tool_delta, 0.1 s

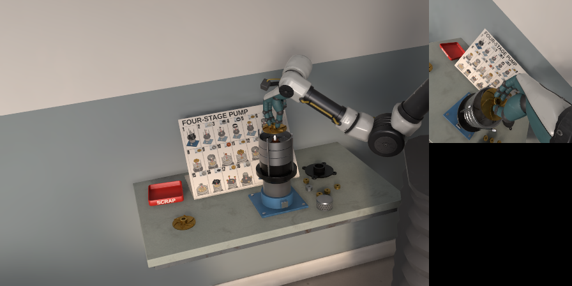R 144 573 1338, -1 100 0, -47 0 88, 15, tips 15 31 124, 25 60 125, 6 61 125, -10 42 56, -22 41 51. Base. Camera 880, -4 43 90, 100 9 0

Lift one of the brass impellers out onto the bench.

R493495483500499500485t502520493i497488496m499492496r500501499l500500500
